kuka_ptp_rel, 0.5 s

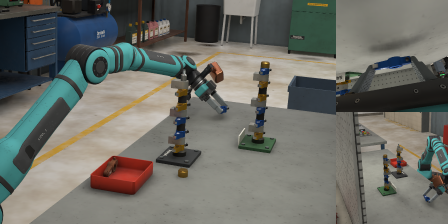R joints -88 45 58 -52 67 87, 266 1048 42, 73 22 -65, -30 95 0, 82. Camera 1331 -882 615, -55 79 -26, 81 58 5

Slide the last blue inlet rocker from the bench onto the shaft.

PTP_REL {A1 1.52, A2 -11.47, A3 13.35, A4 -0.59, A5 -2.29, A6 0.58}
GRIP(72.3)
